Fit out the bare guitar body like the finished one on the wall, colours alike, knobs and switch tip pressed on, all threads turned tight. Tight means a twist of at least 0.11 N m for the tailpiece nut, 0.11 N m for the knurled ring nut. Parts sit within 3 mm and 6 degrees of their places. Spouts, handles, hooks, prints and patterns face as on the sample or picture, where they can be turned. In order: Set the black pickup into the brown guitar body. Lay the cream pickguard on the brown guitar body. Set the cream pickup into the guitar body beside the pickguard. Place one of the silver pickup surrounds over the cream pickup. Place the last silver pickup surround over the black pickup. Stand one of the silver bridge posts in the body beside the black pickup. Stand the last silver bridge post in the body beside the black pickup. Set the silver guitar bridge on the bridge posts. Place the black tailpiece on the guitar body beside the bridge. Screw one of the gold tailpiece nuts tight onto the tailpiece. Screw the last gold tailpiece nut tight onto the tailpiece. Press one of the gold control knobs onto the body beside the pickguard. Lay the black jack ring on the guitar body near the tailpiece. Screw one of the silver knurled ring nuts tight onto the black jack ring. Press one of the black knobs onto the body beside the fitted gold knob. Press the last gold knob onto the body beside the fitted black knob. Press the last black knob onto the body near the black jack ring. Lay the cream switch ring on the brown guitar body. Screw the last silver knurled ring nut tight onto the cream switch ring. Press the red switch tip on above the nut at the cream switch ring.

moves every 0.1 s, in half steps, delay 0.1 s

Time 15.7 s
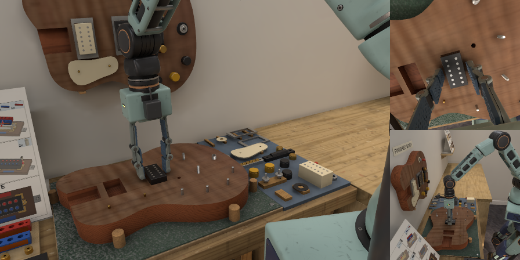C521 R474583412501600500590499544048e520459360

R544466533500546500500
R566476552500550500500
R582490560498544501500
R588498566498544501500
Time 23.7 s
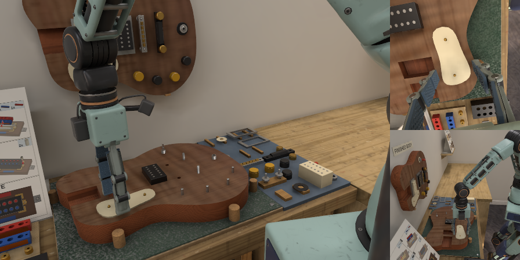C521 R459582383500600500555500416066e509457336

R544486516500466500500
R568488522500464500500
R587492528500466500500
R596496531500470500500
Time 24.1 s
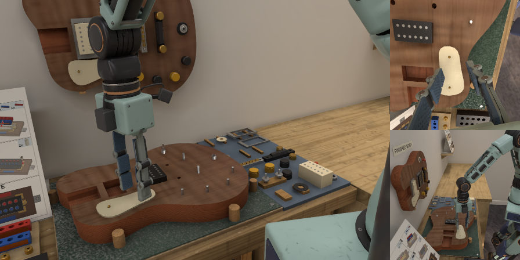C521 R471580386500600500574500433048e516453339

R599496532499474498500
R603498531499474498500
R602500533501472497500
R603500534502468499500
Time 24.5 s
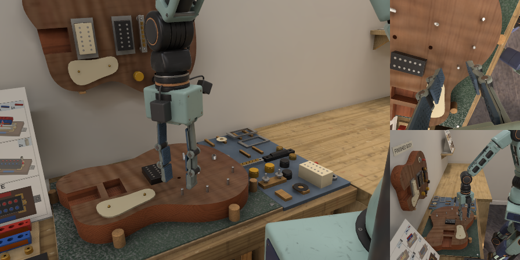C521 R493579393500600500587500450048e528447343

R600498534500466500500
R602500533499464498500
R600500534501464497500
R599500532502464499500
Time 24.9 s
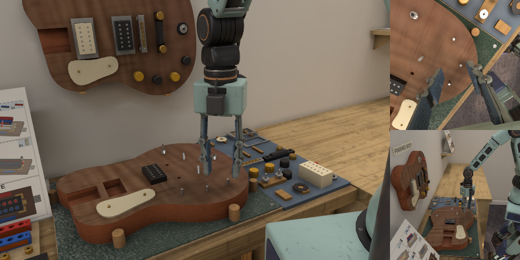C521 R515579400500600499597500474048e538445346

R602500533502464499500e529496514
R600500534501464497500e526498516
R600502534501468497500e528502520
R600502534499474498500
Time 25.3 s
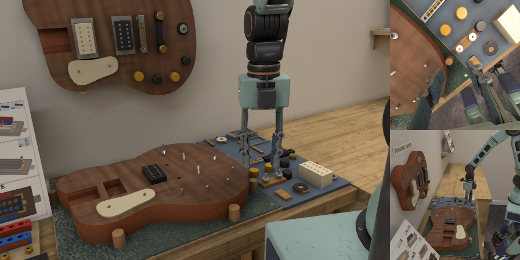C521 R537579408500600500600500500048e546443349

R603504534499472498500
R599506532502470499500
R591510530502466499500
R577514525502464499500
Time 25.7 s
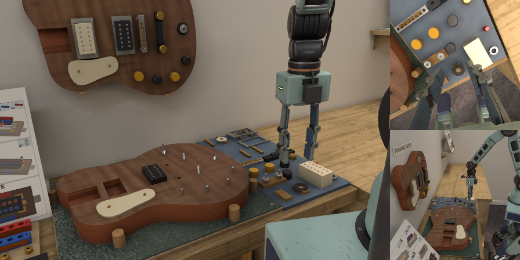C521 R559580415500600499598501522048e553445355

R556518518501466497500
R534518511501468497500
R516518506502476499500
R505514504500488500500
